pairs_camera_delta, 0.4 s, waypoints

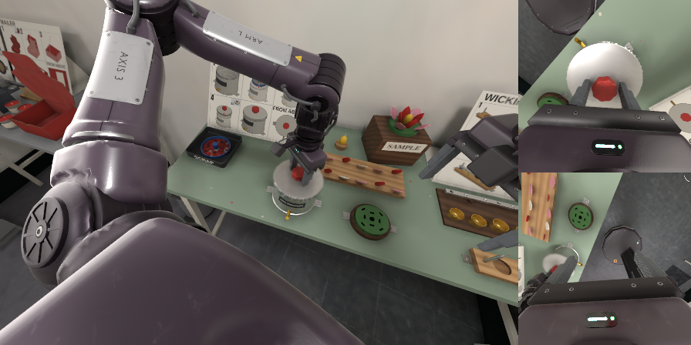R 295 47 298, 0 62 79, 18 78 -61, 110. L 115 5 576, 0 62 79, -42 -71 56, 53. Camera 582, 0 -61 -79

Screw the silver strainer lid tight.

R: position x=+0 y=+0 z=+0 | L: position x=+0 y=+0 z=+0 rotation rx=+0.0 ry=-29.9 rz=-38.1
